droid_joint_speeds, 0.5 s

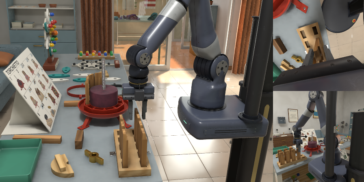R joints -25 27 108 0 44 -66, 381 149 124, 0 0 -100, -100 -1 0, 36. Torso joints 517. Base. Camera 516 1128 587, -12 -93 -35, -99 12 2

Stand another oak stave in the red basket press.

[0.01, 0.01, 0.00, 0.00, 0.00, 0.00, 1.00, 0.000, 0.000, 0.000, 0.000]
